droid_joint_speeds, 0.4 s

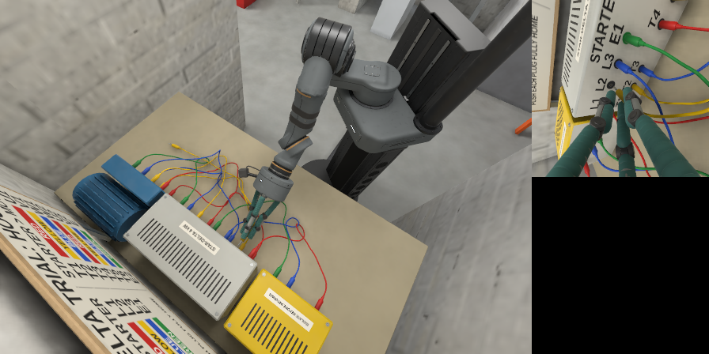R joints 29 -81 45 117 23 -44 -143, 581 348 128, 60 56 -58, 38 -83 -40, 15. Torso joints 817. Base. Camera 586 518 831, -13 -43 -90, -97 25 3

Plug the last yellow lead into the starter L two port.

[-0.06, 0.06, 0.02, -0.07, -0.01, 0.06, -0.03, 1.00, 0.000, 0.000, 0.000, 0.000]
